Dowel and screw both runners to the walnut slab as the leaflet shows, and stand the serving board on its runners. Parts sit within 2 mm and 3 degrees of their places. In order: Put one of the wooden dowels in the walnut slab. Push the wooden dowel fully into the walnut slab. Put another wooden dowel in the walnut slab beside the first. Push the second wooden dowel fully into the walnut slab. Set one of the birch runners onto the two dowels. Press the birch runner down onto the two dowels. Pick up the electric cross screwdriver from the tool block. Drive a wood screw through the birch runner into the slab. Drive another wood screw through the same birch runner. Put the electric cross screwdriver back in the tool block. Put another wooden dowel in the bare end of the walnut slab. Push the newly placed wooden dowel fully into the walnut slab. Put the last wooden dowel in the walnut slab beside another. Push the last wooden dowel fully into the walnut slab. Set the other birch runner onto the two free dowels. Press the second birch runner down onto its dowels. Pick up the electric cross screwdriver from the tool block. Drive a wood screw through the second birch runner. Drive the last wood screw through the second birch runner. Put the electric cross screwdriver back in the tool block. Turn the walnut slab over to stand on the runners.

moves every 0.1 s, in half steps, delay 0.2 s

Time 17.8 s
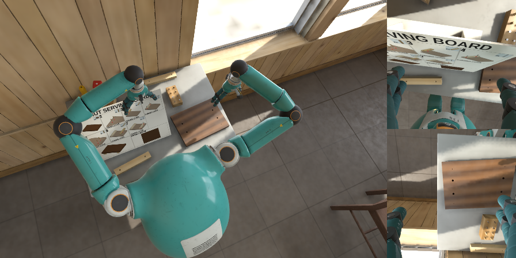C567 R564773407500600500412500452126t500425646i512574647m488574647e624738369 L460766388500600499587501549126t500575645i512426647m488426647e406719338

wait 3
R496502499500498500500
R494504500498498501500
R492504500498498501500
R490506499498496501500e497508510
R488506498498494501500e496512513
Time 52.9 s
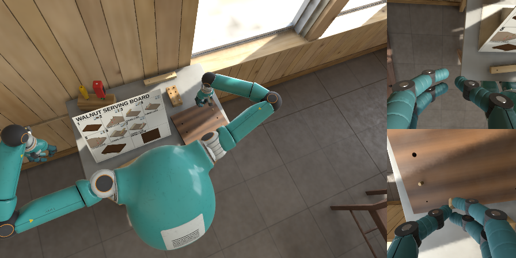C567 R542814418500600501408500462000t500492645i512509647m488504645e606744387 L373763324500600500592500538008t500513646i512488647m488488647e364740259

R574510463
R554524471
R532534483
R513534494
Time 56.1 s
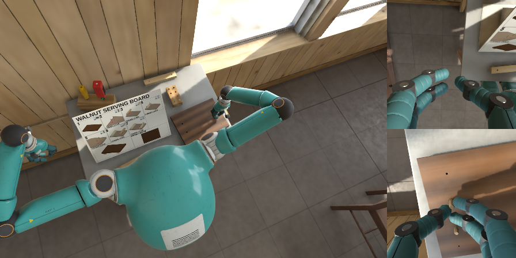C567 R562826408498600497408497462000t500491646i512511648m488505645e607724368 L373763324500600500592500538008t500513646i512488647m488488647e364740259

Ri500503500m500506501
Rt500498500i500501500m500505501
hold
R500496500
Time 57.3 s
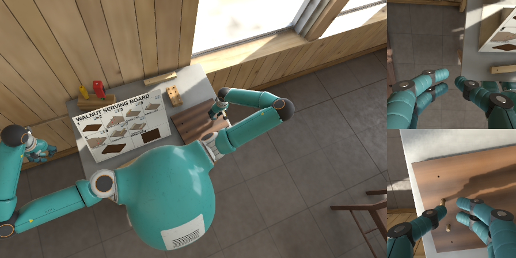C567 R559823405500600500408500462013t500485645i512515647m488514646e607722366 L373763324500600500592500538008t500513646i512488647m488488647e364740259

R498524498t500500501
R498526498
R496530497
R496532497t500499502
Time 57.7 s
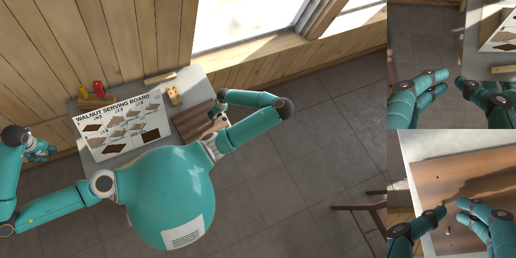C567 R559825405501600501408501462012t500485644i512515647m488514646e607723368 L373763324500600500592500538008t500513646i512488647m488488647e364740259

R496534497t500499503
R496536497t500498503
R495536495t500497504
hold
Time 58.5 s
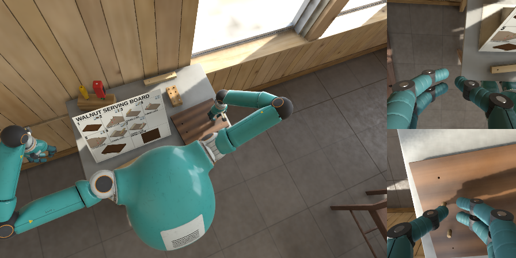C567 R559827405503600502407504462010t500487644i512515647m488514646e607724369 L373763323500600500592500538008t500513646i512488647m488488647e364740259

R492490501495498507500t500470503i500516500m500517500
R488468512497492504500t500470502
R475454526500482502500t500492499
R461468537502472502500t500505498
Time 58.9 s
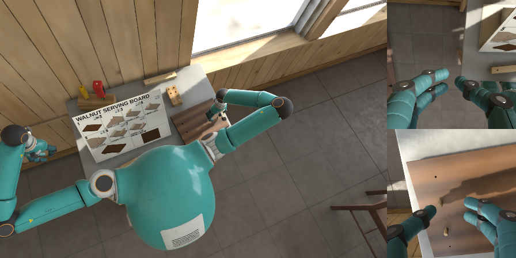C567 R558824406501600500408501461047t500464648i512528647m488528647e607724368 L373763324500600500592500539008t500513646i512488647m488488647e364741259

R453486546502466502500t500509499
R450496550500464500500t500507499
R448498551500464500500
R448498551502464500500
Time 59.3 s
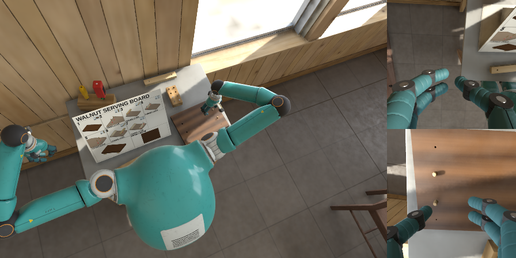C567 R549818414499600501419500441050t500464646i512532647m488532647e608730374 L373763324500600500592500538008t500513646i512488647m488488647e364740259

R448498549504462499500
R446498549502462498500
R446498551502464500500e460562560
R448498551502464500500
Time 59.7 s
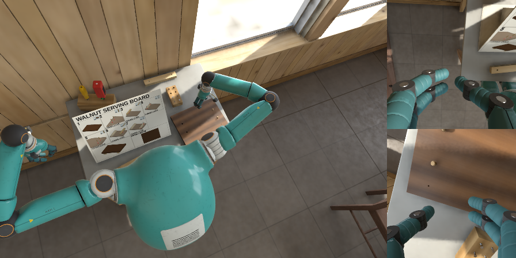C567 R537818425499600502439501421048t500467646i512532647m488532647e605748389 L373763324500600500592500538008t500513646i512488647m488488647e364740259

R448496549504464499500
R448498549504464499500
R448498549502462498500
R448498549502462498500
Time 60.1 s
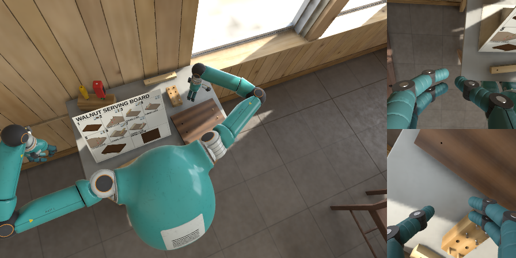C567 R526817436499600503463502407048t500467646i512532647m488532647e596761401 L373763324500600500592500538008t500513646i512488647m488488647e364740259

R448496551504464499500
R448496551504464499500
R448496549502464498500
R448498549502464498500
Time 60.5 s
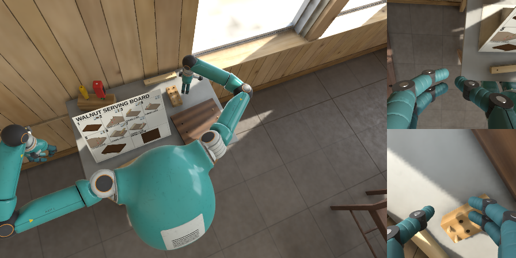C567 R516816446499600504487504401048t500467645i512532647m488532647e583767411 L373763324500600500592500538008t500513646i512488647m488488647e364740259

R448498551504464499500
R450498550504462499500
R452498548504464499500
R460508539502472498500
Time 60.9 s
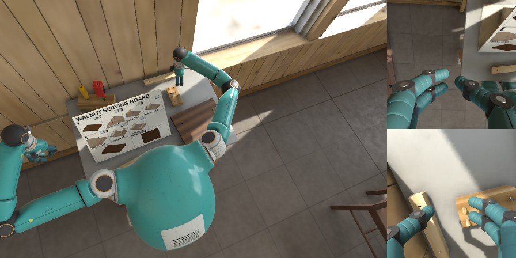C567 R502815458498600505519505402048t500467645i512532647m488532647e569770417 L373763324500600500592500538008t500513646i512488647m488488647e364740259

R471522527502480498500
R485532514502488500500
R495534505
R500522502
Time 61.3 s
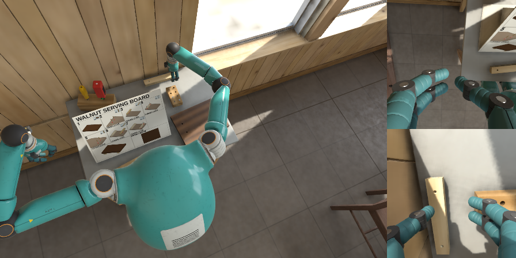C567 R494818466498600506538506408048t500467646i512532647m488532647e557771420 L373763324500600500592500538008t500513646i512488647m488488647e364740259

hold
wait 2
Rt500494500i500497500m500498500
Ri500498501m500498501
hold
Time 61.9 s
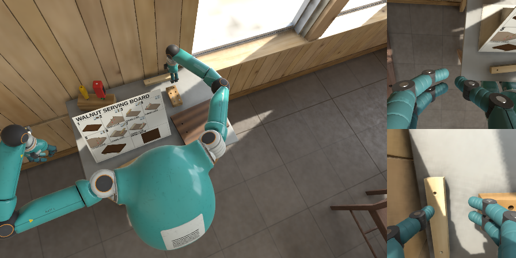C567 R494822466497600506538506408048t500467645i512532647m488532647e556773420 L373763324500600500592500538008t500513646i512488647m488488647e364740259

Rt500494500i500498501m500498501
Rt500494500
Rt500494500m500498501
Rt500494500i500498501m500498501
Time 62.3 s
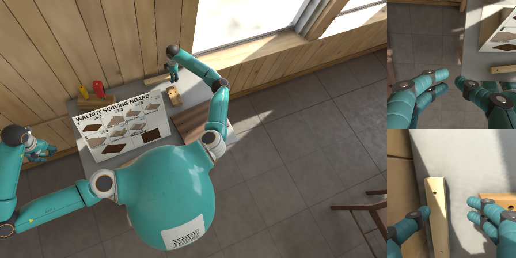C567 R494822466497600506538506408052t500461646i512530648m488530647e557773420 L373763324500600500592500539008t500513646i512488647m488488647e364740259

Rt500494500
Rt500494500i500498501m500498501
Rt500494499i500498500
Rt500495499i500497500m500497500
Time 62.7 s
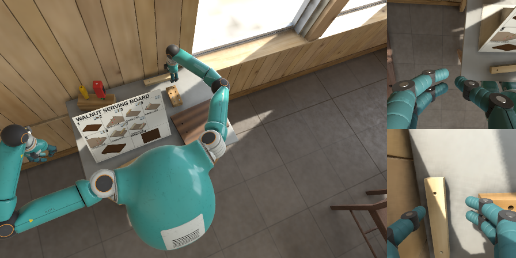C567 R494822466497600506538506408058t500453646i512528649m488528648e557773420 L373763324500600500592500539008t500513646i512488647m488488647e364740259

Rt500496500i500497500m500497500
R500502500i500497500m500497500
R496510501i500497500m500497500
R493518503t500498500i500497500m500497500
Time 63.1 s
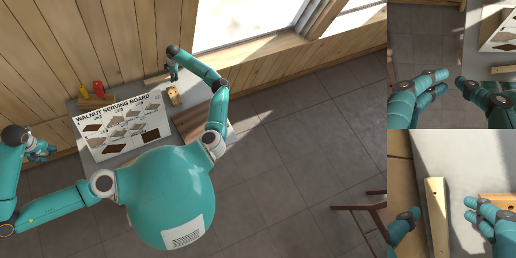C567 R494822466497600506538506408061t500447645i512525649m488526649e557773420 L373763324500600500592500539008t500513646i512488647m488488647e364740259

R493520503502502500500i500497500m500496500
R495520503t500498500i500497500
R498518502i500496499m500496499
R500516500t500499500m500496499
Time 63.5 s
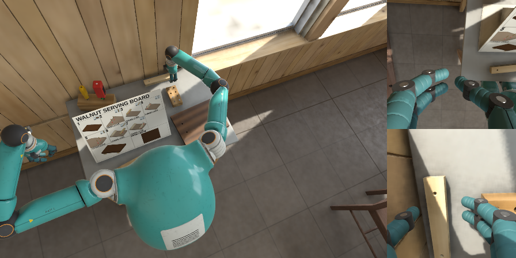C567 R493825467497600506538507408060t500445645i512522649m488522649e556774420 L373763324500600500592500538008t500513646i512488647m488488647e364740259

R500516500t500499500i500496499m500496499
R498516500t500499500i500497500e500500500
R498516500m500497500
R500514500t500499500i500497500m500497500
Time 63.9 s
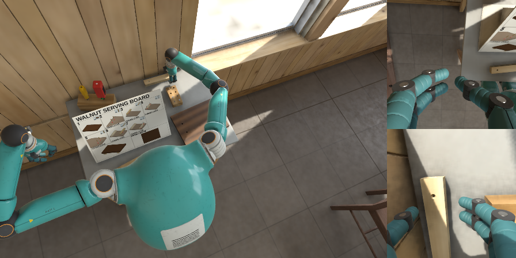C567 R493829467497600507537507408057t500443645i512518648m488518648e555776420 L373763324500600500592500538008t500513646i512488647m488488647e364740259

R500516500i500497500m500497500
R500514500t500499500i500497499m500497499
Rt500499500i500496499m500496499
Rt500499500
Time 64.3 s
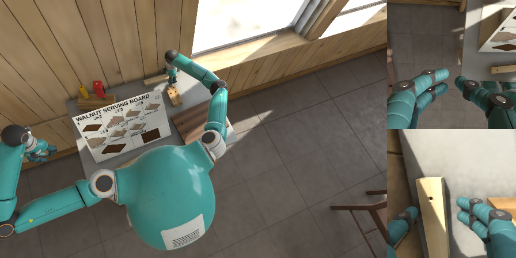C567 R493832467497600507537507408055t500442645i512515648m488515648e555777420 L373763324500600500592500538008t500513646i512488647m488488647e364740259

R500500500t500499500i500497499m500497499
Rt500499500i500497499m500497499
Rt500511500i500495500m500495500
Rt500512500i500495500m500495500
